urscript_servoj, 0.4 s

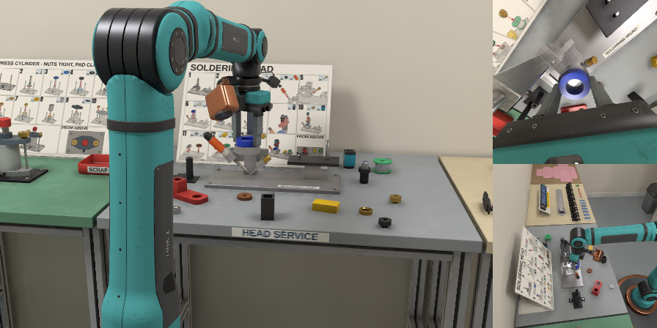R joints -14 0 99 0 81 -157, 637 147 117, 0 -1 -100, -15 -99 1, 52. Camera -568 -568 468, 82 49 -28, 51 -86 0
servoj([-0.2517, -0.0022, 1.7306, -0.0060, 1.4136, -2.7423])
rq_move(134)

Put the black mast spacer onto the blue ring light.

servoj([-0.2523, -0.0041, 1.7225, -0.0062, 1.4246, -2.7417])
rq_move(99)
